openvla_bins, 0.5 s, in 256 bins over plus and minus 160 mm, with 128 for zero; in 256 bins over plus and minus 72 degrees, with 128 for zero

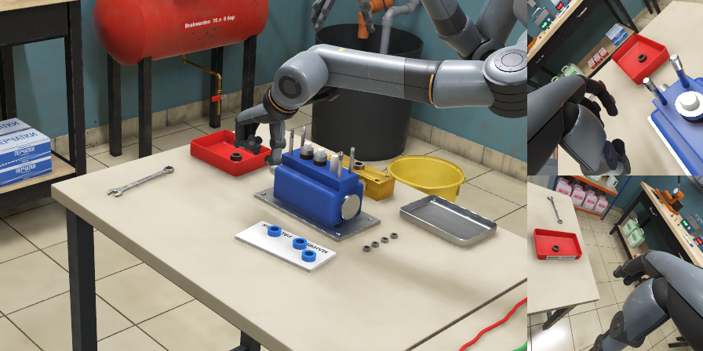R 179 -335 1959, -5 90 43, -100 -6 0, 96, tips 17 -13 122, 29 106 123, 6 107 125, -18 107 121. L -7 -30 1662, -8 91 40, 64 36 -68, 19, tips 17 -22 108, 26 -71 109, 6 -44 75, -13 -40 66. Base. Camera 787, 5 -90 -43

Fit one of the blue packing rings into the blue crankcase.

128 128 128 128 128 128 255 128 128 128 128 128 128 128 128 128 128 128 128 141 203 82 122 157 150 51 128 128 128 128 128 128 128 128 128 128 128 128 128 128 128
